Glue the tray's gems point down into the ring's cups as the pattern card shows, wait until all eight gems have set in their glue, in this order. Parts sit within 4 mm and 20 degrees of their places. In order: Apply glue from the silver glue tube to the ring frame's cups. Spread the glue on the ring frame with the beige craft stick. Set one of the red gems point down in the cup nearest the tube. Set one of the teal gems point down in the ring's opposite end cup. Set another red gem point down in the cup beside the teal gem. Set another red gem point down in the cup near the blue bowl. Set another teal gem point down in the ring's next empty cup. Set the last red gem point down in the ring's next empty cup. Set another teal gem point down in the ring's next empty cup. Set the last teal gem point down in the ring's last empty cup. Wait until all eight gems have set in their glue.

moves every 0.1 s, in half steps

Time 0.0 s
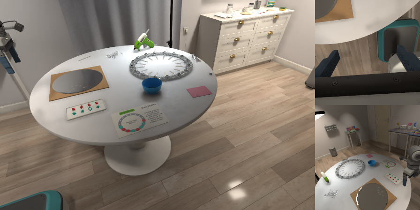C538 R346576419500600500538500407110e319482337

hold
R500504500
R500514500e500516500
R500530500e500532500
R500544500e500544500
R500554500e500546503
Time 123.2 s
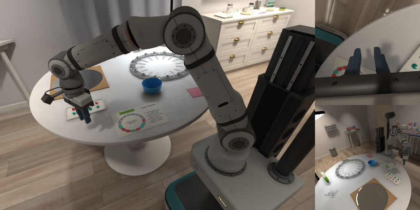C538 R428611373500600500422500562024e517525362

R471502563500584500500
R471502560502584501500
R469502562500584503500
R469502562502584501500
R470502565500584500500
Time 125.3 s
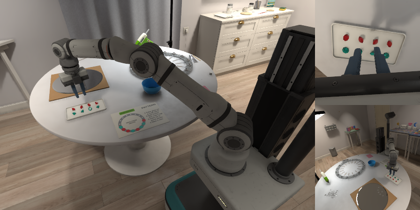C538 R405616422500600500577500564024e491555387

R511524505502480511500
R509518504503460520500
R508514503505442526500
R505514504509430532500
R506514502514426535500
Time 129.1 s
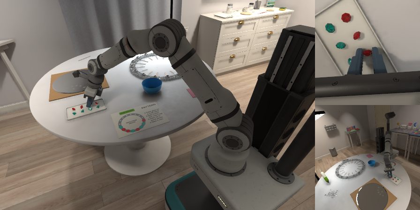C538 R410633424459591500501500600017e508537386

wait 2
R503484502500500500497
R508464506501500498497
R518436516502498497497
R532422528505494496497
R555422550508492493500
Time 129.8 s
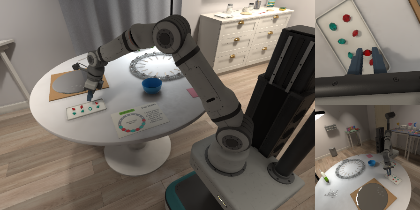C538 R413622427461592501499499600017e513533386

R578436570510490490500
R592462585509488487500
R600484591509486487500
R601498592511486485500
R600500591513486485500
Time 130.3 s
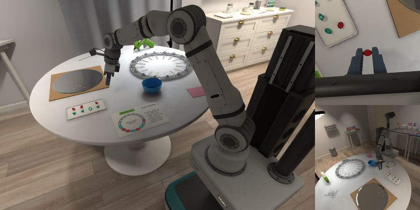C538 R436613447469595505488491599017e524528390

R598500589513484485500
R600500591513482482500
R600500591511482481500
R598500589511482481500
R598500589511482481500
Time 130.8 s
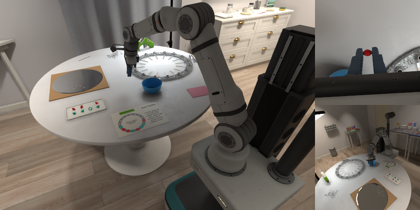C538 R461613470482598511471484594017e531528397

R598500589513480479500
R598500589513480479500
R598500589511480478500
R598500589509480477500
R598500589509480477500
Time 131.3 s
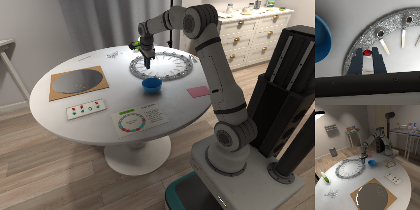C538 R483613490495598518454482587017e536530406

R599500588508482479500
R598498589508482479500
R598500589507482480500
R598500589507482480500
R601500589507484480500
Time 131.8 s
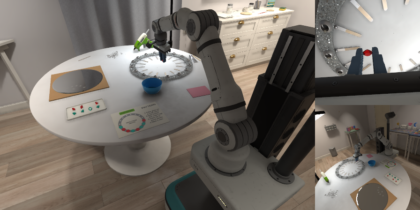C538 R510613515510596525436487575017e541536417

R600498591507484480500
R600500591504486481500
R600500591503486482500
R600506591503488485500
R599512588503490485500
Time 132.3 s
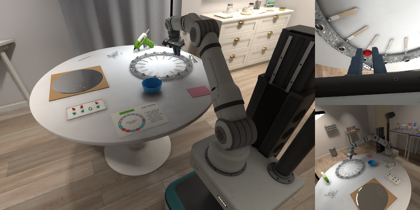C538 R533613536520594529426495567017e548548431

R583530576504492488500
R562544558502492491500
R537546534
R517538517
R504522505501500498500
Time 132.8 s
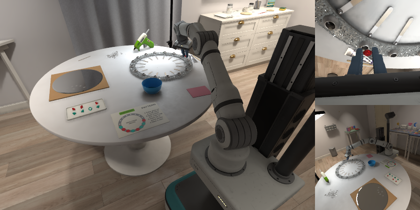C538 R550623551525592531422500562017e552560441

hold
hold
hold
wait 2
R506502505
R516506509
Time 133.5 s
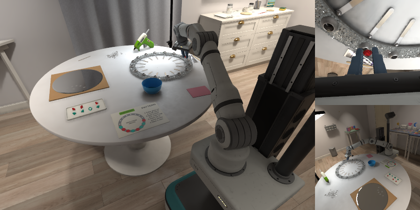C538 R550624551525591532422500562017e552561441

R521508513
R519510511
R513512509
R508512506
R502512501
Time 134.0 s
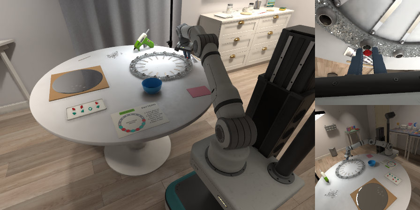C538 R554627554525591532422500562017e554564443

R500510500
R500506500
R500504500500500500507
hold
hold
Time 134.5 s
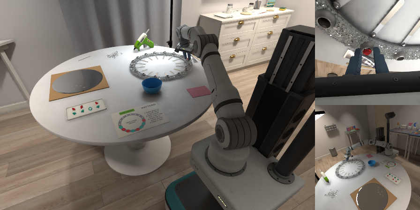C538 R554628554525591532422500562022e554564443

hold
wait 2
R497482498
R492464491502502501500
R475440477504506505500
R458432459504512508500
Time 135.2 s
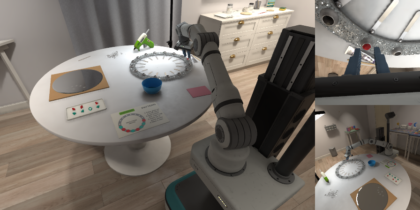C538 R552622552525591532423499563024e554560441

R435440437505518511500
R419460418505522514500
R407480407508526516500
R405492406507530518500
R404500407506532519500
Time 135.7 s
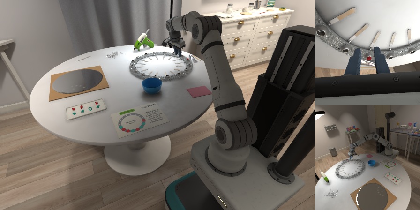C538 R532613532521592533438486577024e547541425

R405502410506532522500
R407500410508534523500
R407500410506536522500
R409500411505536524500
R409500411505538524500
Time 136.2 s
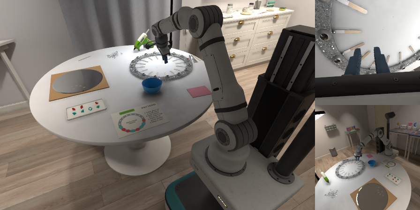C538 R509613509513593534467472590024e541531410

R411498412505540526500
R408500413504540525500
R409500414504540525500
R411500412504540525500
R411500412503540527500
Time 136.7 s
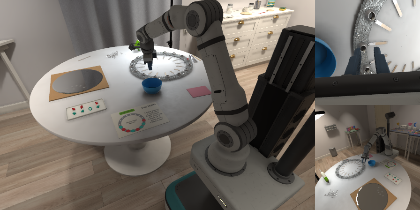C538 R486613487505593535507464593024e537525397

R411500412500540527500
R409500414500540527500
R411500412501540526500
R411500412499538524500
R408500413498538526500
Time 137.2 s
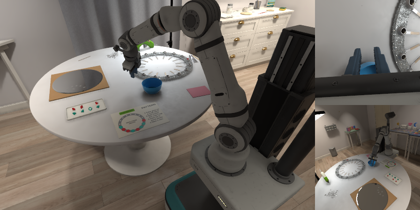C538 R466613467498593536542468585024e531523387

R408500413498538526500
R409500411497536525500
R407500410496534522500
R407500410496534522500
R406500409496532522500
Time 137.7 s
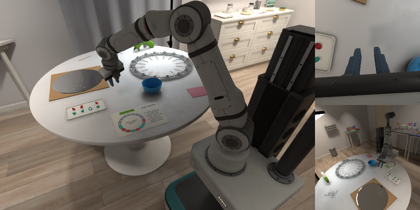C538 R443613444490593536572481567024e523525380

R405502406496530522500
R405512406496526519500
R409528411495524516500
R428550430497520515500
R448564449497516510500
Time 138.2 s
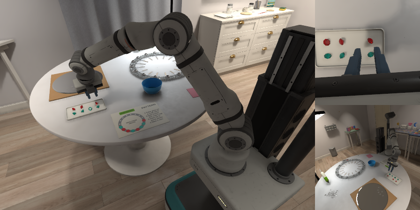C538 R419617421485592537588496548024e511531373

R471560472498508506500
R485546487
R497524498
R500508500499500502500
hold
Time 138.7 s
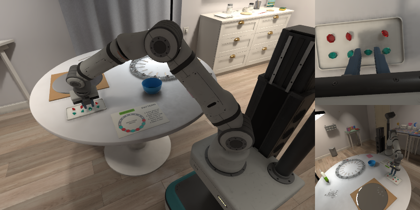C538 R414628416483591537590500543024e505535373

hold
hold
R500508500
R500516500
R500520500500502500500
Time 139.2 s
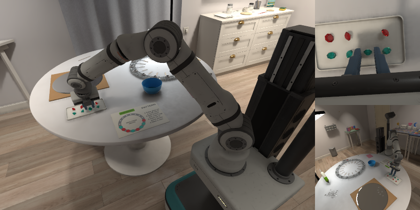C538 R414630416483591536590500543024e505535373

R500516500
R500510500
R500508500
hold
hold
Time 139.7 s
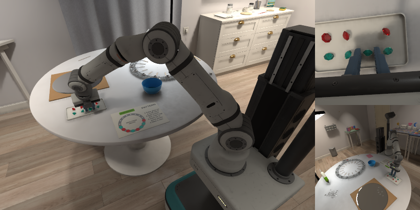C538 R414633416483591537591500542024e504536373

R500498500500500500490
hold
hold
hold
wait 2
R502484504500500500497
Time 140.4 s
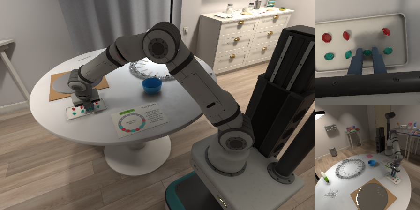C538 R414632416483591537591500542017e504536373

R506466509499502502497
R512440521495510506497
R520426534492520511500
R531426555487530515500
R543438576483538520500
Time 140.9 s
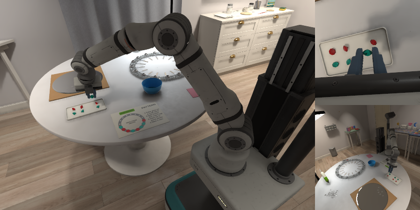C538 R419617425481592533596510527017e511531375

R550462591479544522500
R552480595479548522500
R552496595476550522500
R552500595476552522500
R551500592475554521500
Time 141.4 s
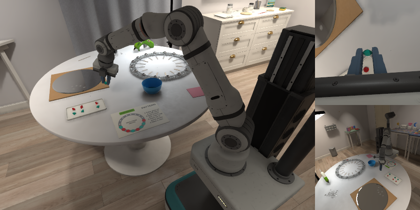C538 R432613449475594524593530481017e520528385

R550500591473554520500
R548500590472554522500
R550500591470556520500
R548500590470556518500
R550498591469554515500
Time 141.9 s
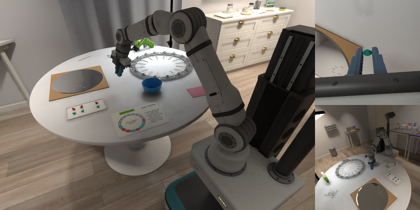C538 R444613472468594514566532432017e525531398

R550500591469552515500
R551500592471552513500
R552500595469552512500
R553502596470550510500
R555506600471546509500
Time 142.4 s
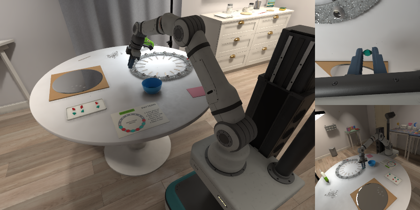C538 R457613495462593504526515404017e529540414

R554516599475540507500
R546532586478532506500
R536546566482526504500
R520548540
R510540520497506500500
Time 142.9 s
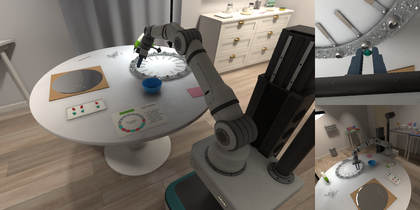C538 R466622512459591499503500400017e531555430

R501522506
hold
R500500500
hold
hold
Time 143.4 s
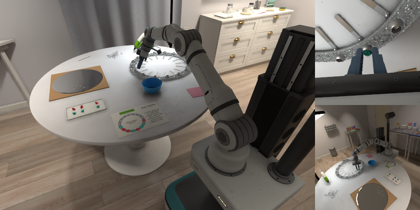C538 R467624513459591499503500400017e531556431

R490502500
R480504500
R472506502
R474508501
R482510501
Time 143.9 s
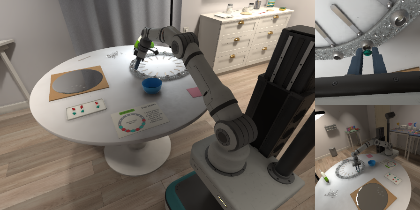C538 R462625513459591499503500400017e529559432

R490514500
R496512502
R498510499
R500506500
R500502500500500500507
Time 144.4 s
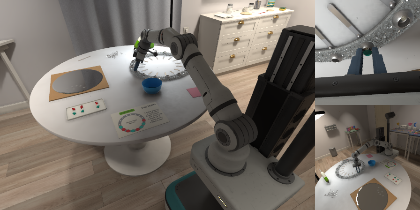C538 R461628513459591499503500400017e528560432

R500502500
hold
hold
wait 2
R500484497
R498466489500498500500
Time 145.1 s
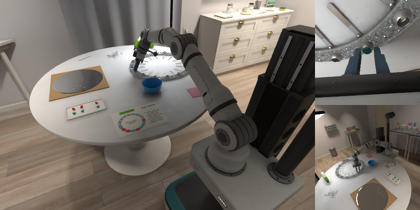C538 R461628513459591499503500400024e528560432

R492442470501488498500
R487434451501478496500
R480442423502466494500
R476458401503458492500
R473478388503450492500
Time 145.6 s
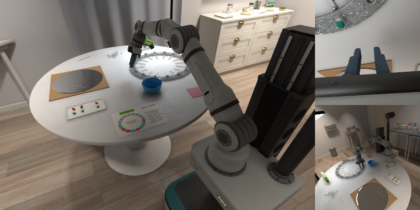C538 R456614495464593491529502404024e527550424

R471490387500446493500
R470500389498444496500
R473500388497442498500
R473500388496442499500
R472500390496444499500
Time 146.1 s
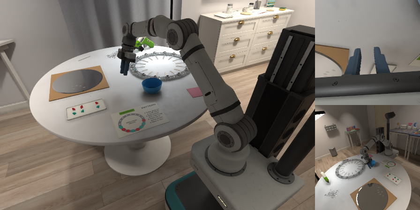C538 R450613470474594476567500426024e523542412

R470500386495448504500
R471500384495452504500
R472502390495458504500
R475504399495468504500
R480510423495480504500
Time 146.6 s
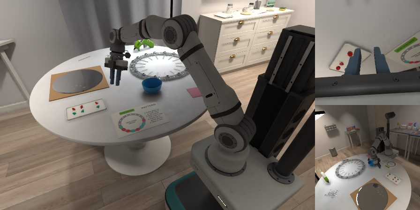C538 R443614442483592465590500457024e519537402

R487514446
R493512475
hold
hold
hold
R500500500500498500500
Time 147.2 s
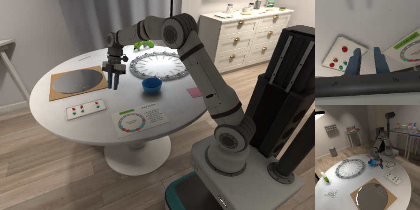C538 R441616435484591463592500461024e518536399

hold
hold
B503500500
B513500498
B526500495
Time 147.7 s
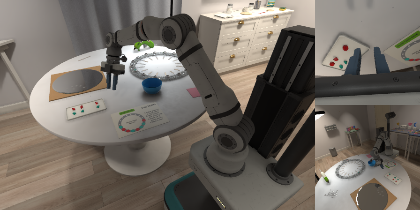C538 R438616434484591463592500461024e516536398

B537500492
B544499489
B546499486
R500500500 B543499487
B534499489
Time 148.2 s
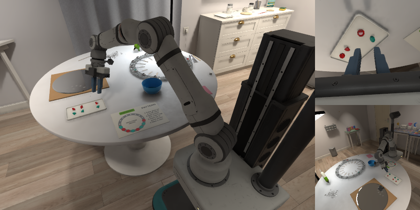C538 R421616427483591463591500459024e499536390

B522499492
hold
hold
hold
hold
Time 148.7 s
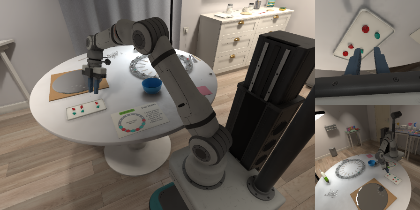C538 R418616427483591463591500459024e494536388

hold
hold
R500512500 B500500500
R500528503
R501546506
